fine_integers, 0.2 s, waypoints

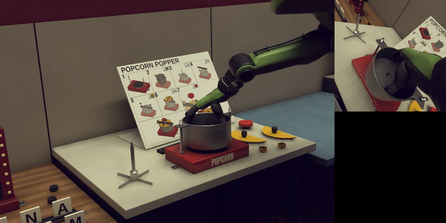R 289 -308 94, -1 0 -100, 95 -31 -1, 96, tips 13 -7 122, 21 118 116, 4 112 119, -11 116 115. Base. Camera 203 945 528, 16 -95 -28, -99 -15 -5
28862,-30812,9387,-25390,-18399,116,9600,1298,-735,12212,2058,11804,11590,414,11199,11895,-1067,11562,11475,0,0,0

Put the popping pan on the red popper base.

28858,-30827,8878,-25389,-18399,114,9600,1488,-2654,11453,2089,12082,11497,364,12204,11505,-1285,12305,11125,0,0,-1
